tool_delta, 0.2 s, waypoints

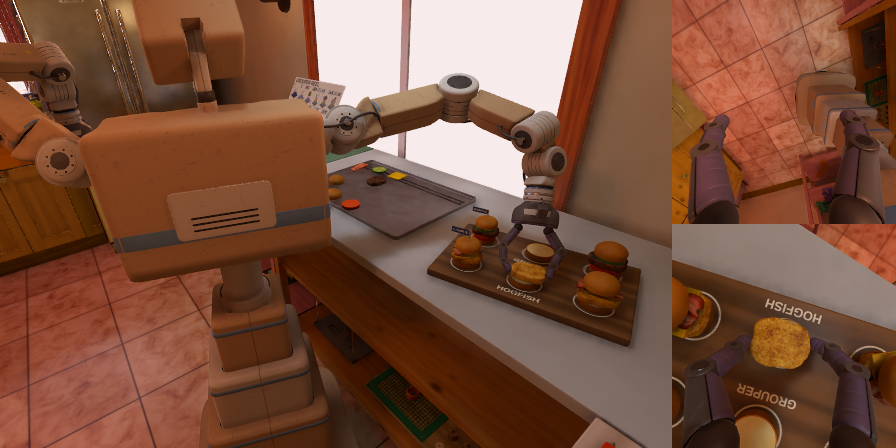R 395 516 685, -18 87 -45, -93 0 38, 66, tips 0 -47 146, 0 37 147. L -705 362 994, 0 100 0, 97 0 26, 126, tips 0 75 146, 0 -74 147. Base. Camera 572, -3 49 87, 100 5 0

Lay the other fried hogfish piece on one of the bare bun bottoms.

R503501495500500500507t500495500i500504500 L500500500500500500500
